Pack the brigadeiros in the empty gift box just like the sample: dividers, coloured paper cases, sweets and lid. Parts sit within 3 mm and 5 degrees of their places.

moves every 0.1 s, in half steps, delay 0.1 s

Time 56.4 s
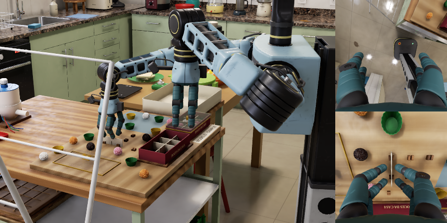C519 R451660650500600501545499590015t518484631i519516631m481516631r481484631e521593678 L513597528500600500511500599112t519566631i519434631m481434631r481566631e552569469

R504512501
hold
hold
hold
Rt500505500i500495500m500495500r500505500
hold
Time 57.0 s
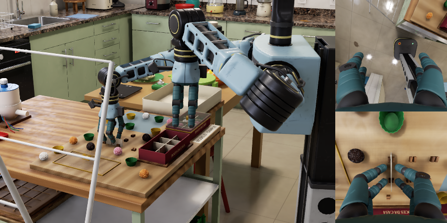C519 R451663650500600501545500590015t518484631i519516631m481516631r481484631e522595677 L513597528500600500511500599112t519566631i519434631m481434631r481566631e552569469

Rt500505500m500495500r500505500
Rt500505500i500495500m500495500r500505500
Rt500505500i500495500m500495500r500505500
Rt500505500m500495500r500505500
Rt500505500i500495500m500495500r500505500
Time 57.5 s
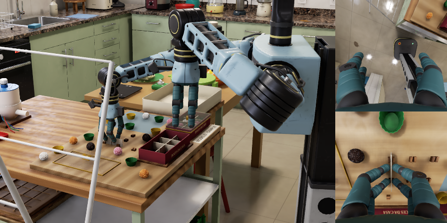C519 R451663650500600501545500590001t518491631i519509631m481509631r481490631e522595677 L513597528500600500511500599112t519566631i519434631m481434631r481566631e552569469

Rt500502499i500497499m500497499r500503499
Rt500504498i500493497m500493497r500506497
Rt500504497i500493496m500493496
hold
Rm500495497
R502496501
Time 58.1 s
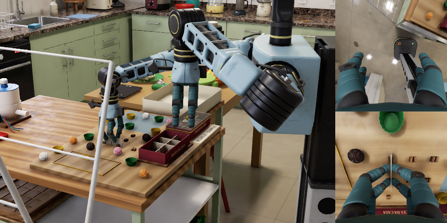C519 R451663650500600501545500590000t518493631i519507631m481507631r481493631e522595677 L513597528500600500511500599112t519566631i519434631m481434631r481566631e552569469

R502482501
R506464499
R524442486
R548426470500500503500e517462542
R586432446502500504500e527458559
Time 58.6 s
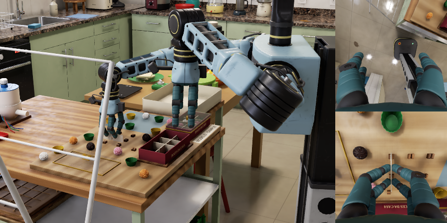C519 R452658649499600501545500590000t518493631i519507631m481507631r481493631e522593679 L512597528500600500511500599112t519566631i519434631m481434631r481566631e552569469

R619446425503500505500e532466558
R644464411505500507500
R652472405504500508500
R652484405504500508500
R642492410503500505500
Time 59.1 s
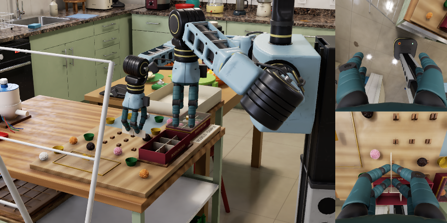C519 R475648633493600503545500590000t518493631i519507631m481507631r481493631e528587690 L513597529500600500511500599112t519566631i519434631m481434631r481566631e552569469

R616504429502500504500
R583512450
R550512471500500500500
hold
R511504496
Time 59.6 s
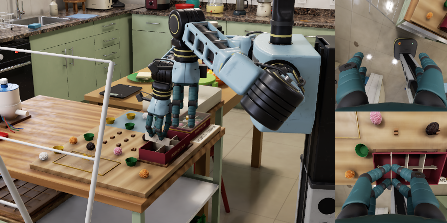C519 R493649622490599505545500590000t518493631i519507631m481507631r481493631e528587690 L513597528500600500511500599112t519566631i519434631m481434631r481566631e552569469

hold
hold
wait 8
R501500506502498501500
R501504506
R501510506
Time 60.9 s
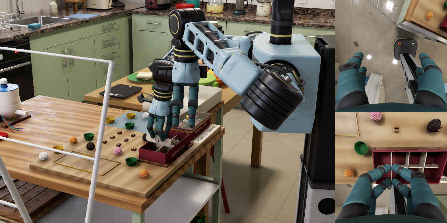C519 R494650621491599505544500590000t518493631i519507631m481507631r481493631e527587689 L513597528500600500511500599112t519566631i519434631m481434631r481566631e552569469

R502516504
R504516501
R508512499498500499500
R506510499494500492500
R500512503490500484500
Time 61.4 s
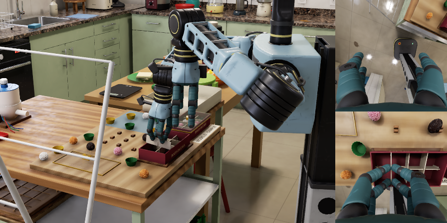C519 R494652622490599506544499590000t518493631i519507631m481507631r481493631e528588689 L513597528500600500511500599112t519566631i519434631m481434631r481566631e552569469

R496516505491500482500
R496520505493500486500
R497522503
R502524501
R502524501
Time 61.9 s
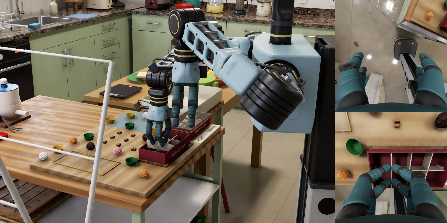C519 R494656622500600501544500590000t518493631i519507631m481507631r481493631e528591690 L512597529500600500511500599112t519566631i519434631m481434631r481566631e552569469

R502524501
R502524501
R502522501
R502518501
R502512501
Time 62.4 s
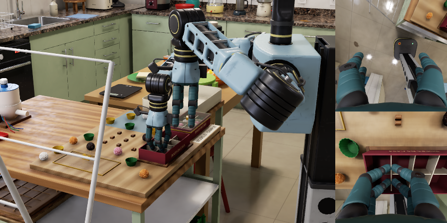C519 R494661622500600500544500590000t518493631i519507631m481507631r481493631e528593689 L513597528500600500511500599112t519566631i519434631m481434631r481566631e552569469

R502508501
hold
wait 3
Rt500501500i500497499m500497499r500503499
Rt500499500i500500501m500500501r500499500
Rt500498500i500502500m500502500r500498500
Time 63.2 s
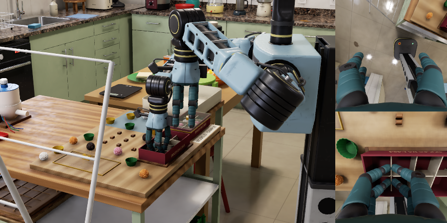C519 R494662622500600500544500590000t518493631i519508630m481508631r481493631e528594689 L513597528500600500511500599112t519566631i519434631m481434631r481566631e552569469

Rt500496500i500504500m500504500r500496500
Rt500493500i500507500m500507500r500493500
Rt500493500
R504498501
hold
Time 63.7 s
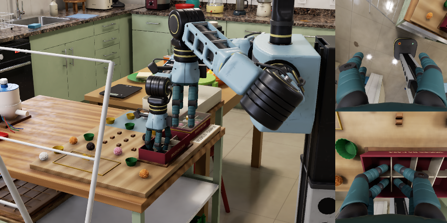C519 R493663622500600500544500590012t518486631i519514631m481514631r481486631e528594689 L512597528500600500511500599112t519566631i519434631m481434631r481566631e552569469

R503492500
R502478501e496482499
R490460497504502508500e493474496
R471440489510508519500
R438438475522516536500
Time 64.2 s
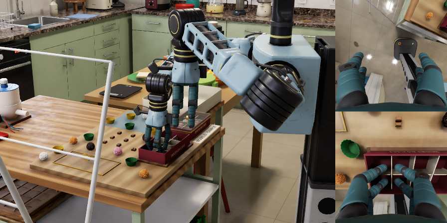C519 R493659622498600501544500590015t518484631i519515631m481515631r481485631e528592689 L513597529500600500511500599112t519566631i519434631m481434631r481566631e552569469

R401448462532526555500
R376470452542532569500
R366488446548534574500
R383502453544530565500
R416514464534520549500
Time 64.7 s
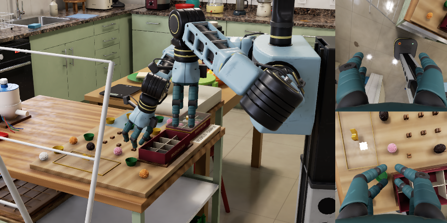C519 R471652615465589529560498580015t518484631i519515631m481515631r481485631e519586672 L512597528500600500511500599112t519566631i519434631m481434631r481566631e552569469

R451518480521512531500
R478514492
hold
R499502502502500504500
hold
